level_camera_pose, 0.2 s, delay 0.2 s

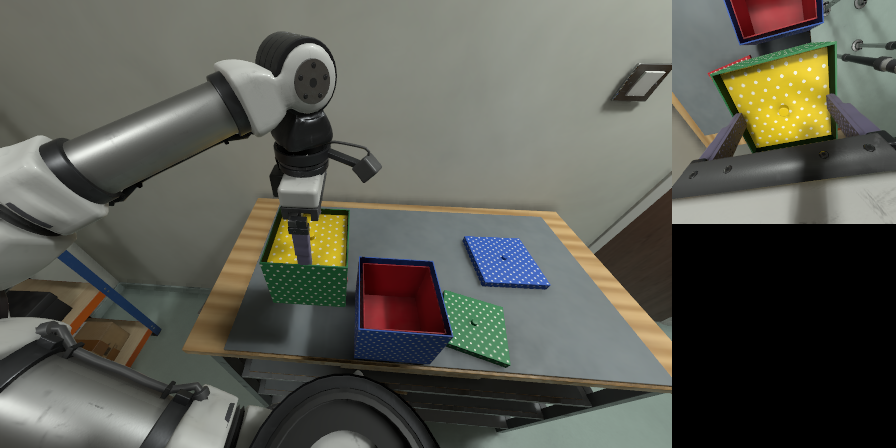R -42 282 278, -1 100 -1, -7 -1 -100, 107. Base. Camera 587, 0 69 72, 100 0 0
R489570320499600499493499400107 B500500500

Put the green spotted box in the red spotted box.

R516568317499600500493500400110
